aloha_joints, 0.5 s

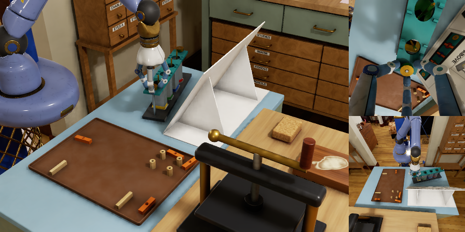R joints -60 36 -48 100 31 58 0, 486 191 927, 1 0 -100, 100 1 1, 35, tips 0 -26 146, 22 13 146, -22 13 146. Torso joints 505. Base. Camera 1264 -802 1660, -48 68 -56, 83 56 -3
[-1.039, 0.626, -0.835, 1.750, 0.533, 1.005, -0.008, 0.25, 0.000, -0.026, 0.146, 0.022, 0.013, 0.146, -0.022, 0.013, 0.146, 0.505, 0.000, 0.000, 0.000]

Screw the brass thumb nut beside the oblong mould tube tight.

[-0.883, 0.550, -0.607, 1.751, 0.370, 0.957, -0.967, 0.25, 0.000, -0.025, 0.147, 0.023, 0.012, 0.147, -0.022, 0.013, 0.146, 0.505, 0.000, 0.000, 0.000]
